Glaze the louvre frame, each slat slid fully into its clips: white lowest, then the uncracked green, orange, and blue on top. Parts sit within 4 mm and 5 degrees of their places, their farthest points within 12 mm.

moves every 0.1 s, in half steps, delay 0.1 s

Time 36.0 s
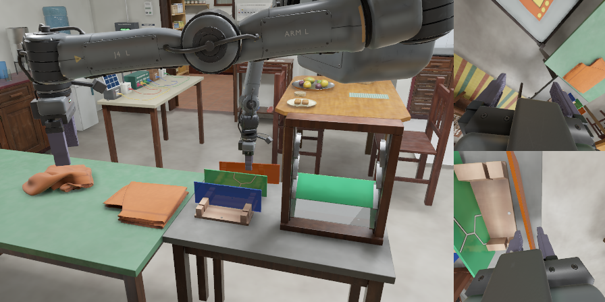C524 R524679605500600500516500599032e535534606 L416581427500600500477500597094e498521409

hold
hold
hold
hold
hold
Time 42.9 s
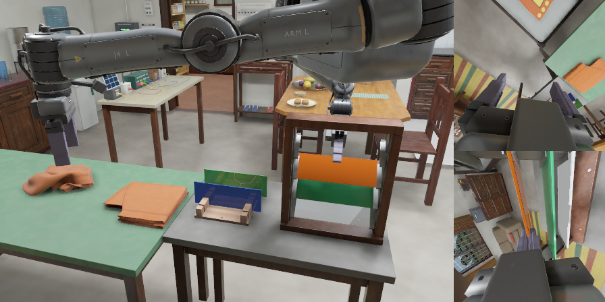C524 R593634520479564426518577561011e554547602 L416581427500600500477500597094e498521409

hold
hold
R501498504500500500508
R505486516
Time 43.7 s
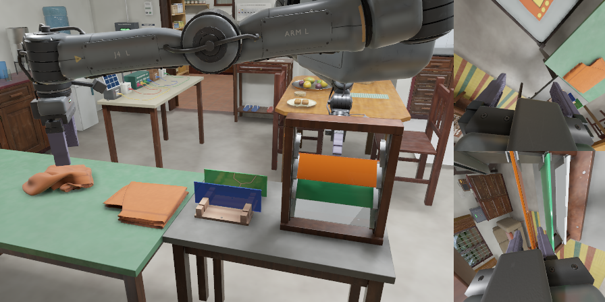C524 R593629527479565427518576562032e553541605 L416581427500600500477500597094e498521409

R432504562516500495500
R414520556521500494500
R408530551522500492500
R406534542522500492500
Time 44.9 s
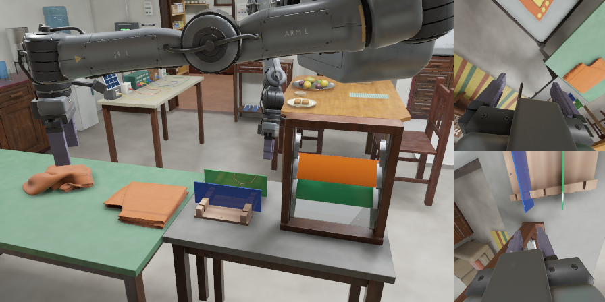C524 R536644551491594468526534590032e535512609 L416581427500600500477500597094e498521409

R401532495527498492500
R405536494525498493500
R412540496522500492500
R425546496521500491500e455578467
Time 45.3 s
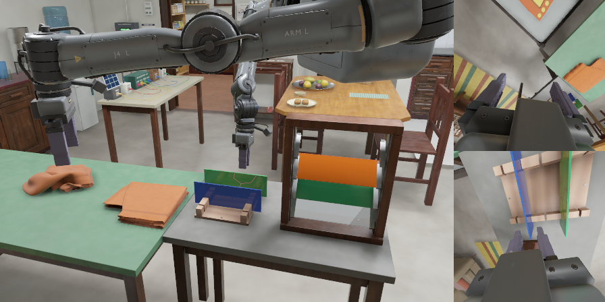C524 R514651550496599486527514595032e530524607 L416581427500600500477500597094e498521409

R439550495518500493500
R462546497510500497500
R487538500506500498500
R497522502
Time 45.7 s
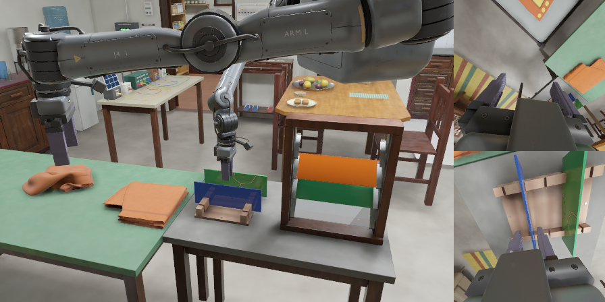C524 R500662549500600498528502596032e522539600 L416581427500600500477500597094e498521409

hold
hold
hold
hold
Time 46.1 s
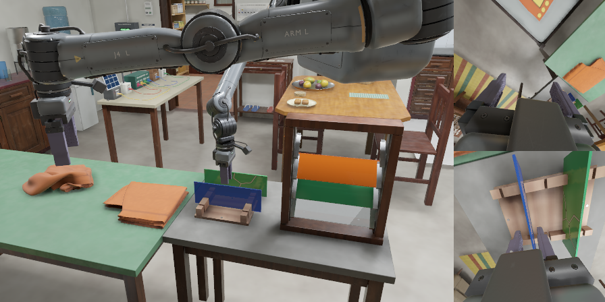C524 R500665549500600500528500596032e522541598 L416581427500600500477500597094e498521409

R502514499
R503528500
R502536499
R500538500
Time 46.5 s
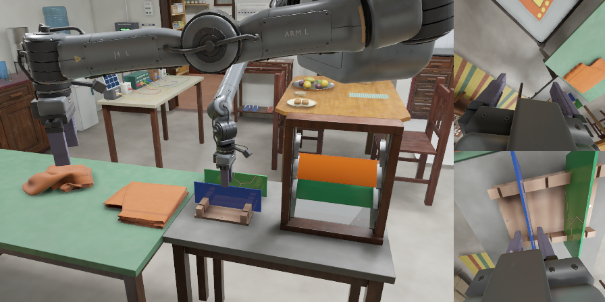C524 R500669549500600500528500596032e522543597 L416581427500600500477500597094e498521409

R500534500
R500528500
R500514500
R500504500
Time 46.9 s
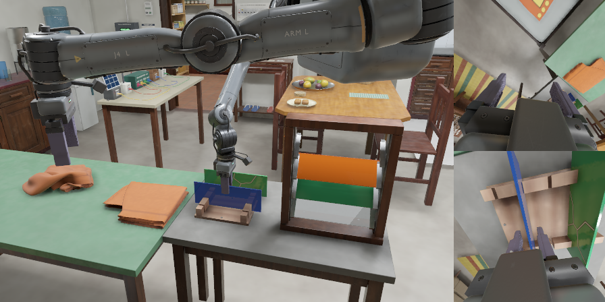C524 R500676549500600500528500596032e521548595 L416581427500600500477500597094e498521409

hold
R500500500500500500468
hold
hold
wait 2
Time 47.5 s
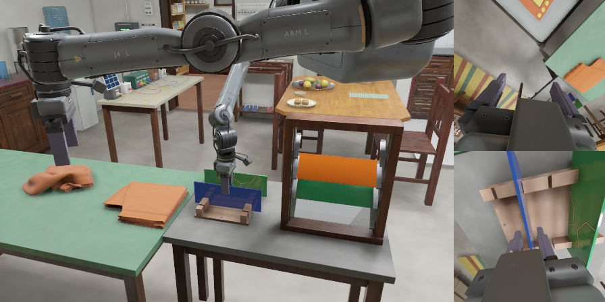C524 R500676549500600500528500596029e521549594 L416581427500600500477500597094e498521409

hold
hold
hold
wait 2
R500480500
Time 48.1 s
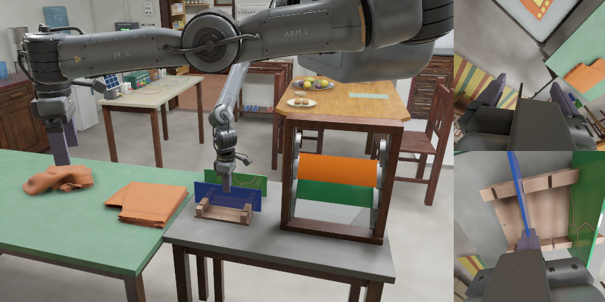C524 R500676549500600500528500596004e521549594 L416581427500600500477500597094e498521409

R500460500
R497440502
R500426500498500501500
R507420502
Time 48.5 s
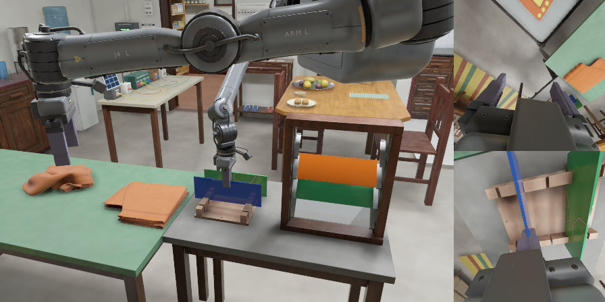C524 R500668549500600500528500596004e522544597 L416581427500600500477500597094e498521409

R518422503496500501500
R535426505488500502500
R550430508485500504500
R563434511481500505500
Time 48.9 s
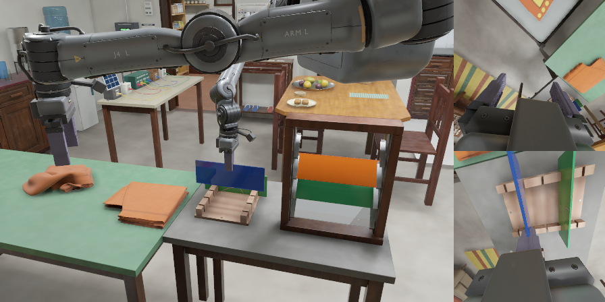C524 R504651549499600495528505596004e526529604 L416581427500600500477500597094e498521409

R570438511477500506500
R577438513477500506500
R582440513475500507500
R584442512475500507500e530414496
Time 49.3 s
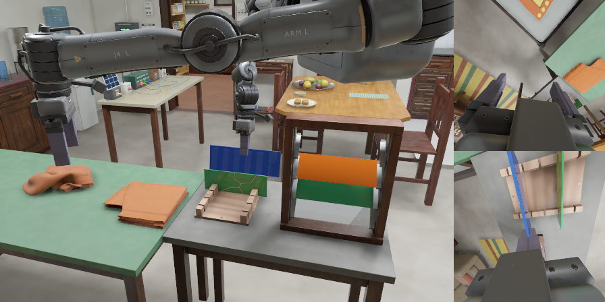C524 R519637552495598480527521594004e534506609 L416581427500600500477500597094e498521409

R585442514475500507500
R584442512476500509500
R588440511476500509500
R587442507477500506500
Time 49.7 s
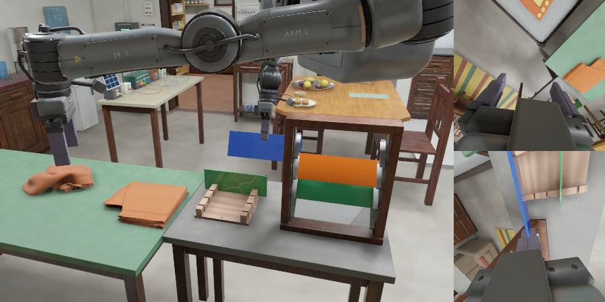C524 R538624555489592462526540588004e539489608 L416581427500600500477500597094e498521409

R588444504477500506500
R588446501479500506500
R591448499479500506500
R592450493479500506500
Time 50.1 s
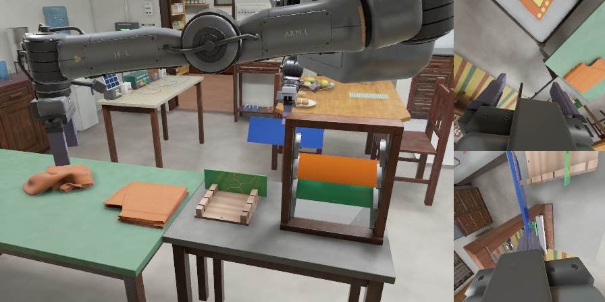C524 R557611556484583447523556580004e540484607 L416581427500600500477500597094e498521409

R594450489481498505500e490546510
R594452483483498504500e484572512
R592458480484500503500e491594515
R588464476485500504500e512606511
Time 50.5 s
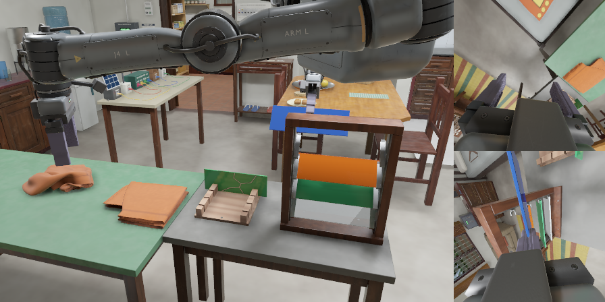C524 R578600554481574435520567571004e538494609 L416581427500600500477500597094e498521409

R583468469485500504500
R569484458487500503500
R551500452490500503500e545564502
R527512458
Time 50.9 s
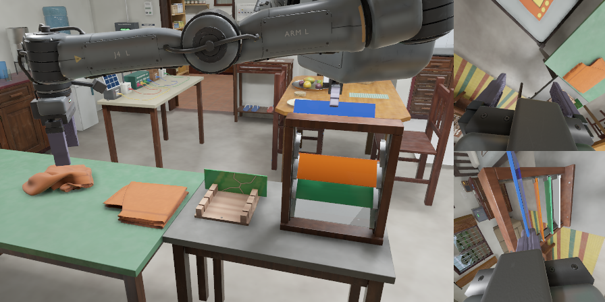C524 R596594548479566428518575564004e543515611 L416581427500600500477500597094e498521409

R507516471497500500500
R496510485
hold
hold
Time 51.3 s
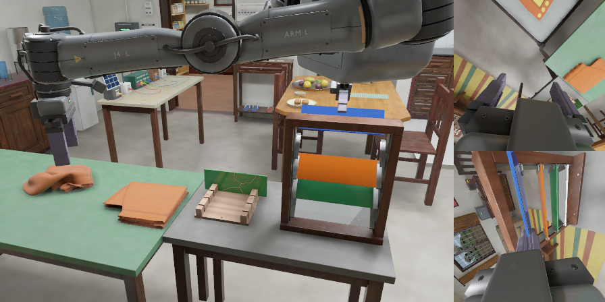C524 R599597541479564426518577562004e548521611 L416581427500600500477500597094e498521409

hold
R500500500
R499504496
R496512485
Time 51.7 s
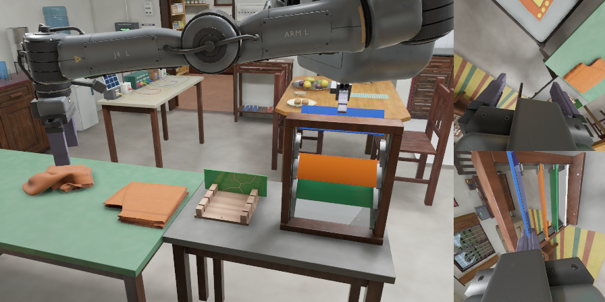C524 R599597541479564426518577562004e548521611 L416581427500600500477500597094e498521409

R494516479
R494516479
R493514482
R493514482
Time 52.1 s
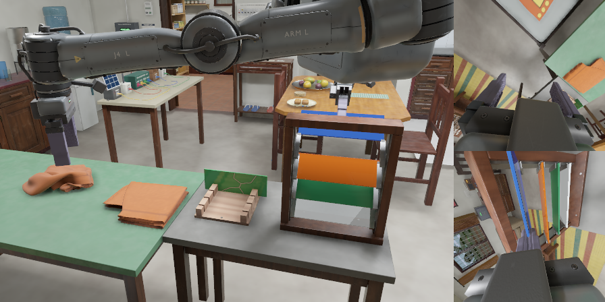C524 R598601536479564426518577562004e549523610 L416581427500600500477500597094e498521409

R494518479
R492524471
R490528465
R488532463
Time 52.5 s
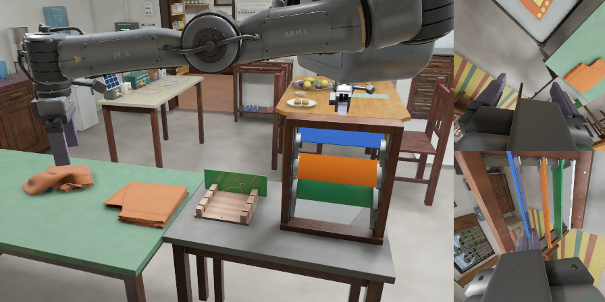C524 R596606531479564426518577562004e550526610 L416581427500600500477500597094e498521409

R488530463
R488528466
R492522473
R493516482
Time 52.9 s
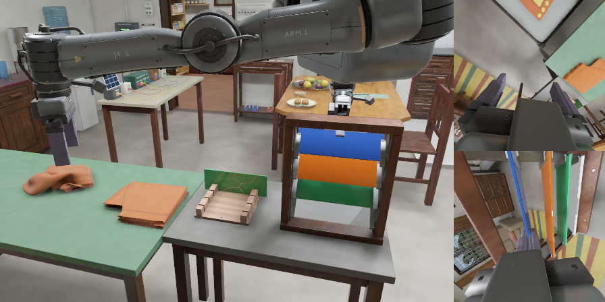C524 R594613523479564426518577562004e552532609 L416581427500600500477500597094e498521409

R497510487
R496510488
R496510488
R493514482
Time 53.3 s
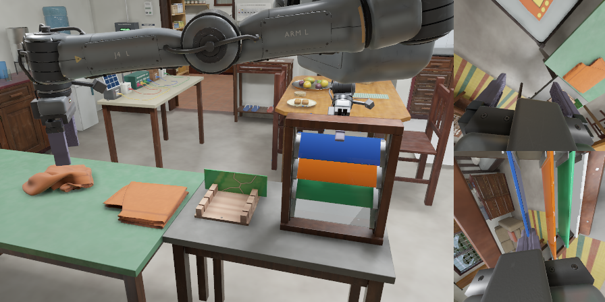C524 R593615521479564426518577562004e553535608 L416581428500600500477500597094e498521409

R492516481
R491516479
hold
hold
R496508488
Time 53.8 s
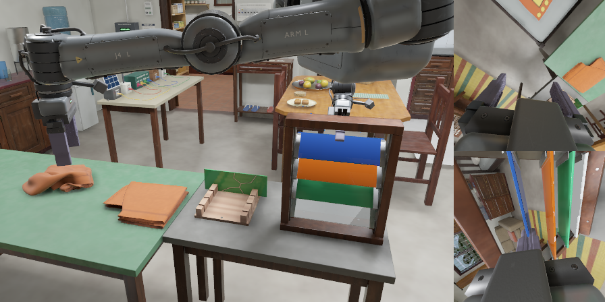C524 R593615521479564426518577562004e553535608 L416582428500600500477500597094e498521409

R498504494500500500520
R498502497
hold
hold
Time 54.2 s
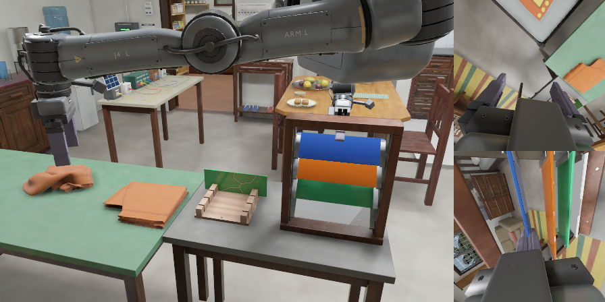C524 R593615521479564426518577562009e553535608 L416581427500600500477500597094e498521409

hold
hold
R501498504500500500508
R504488515
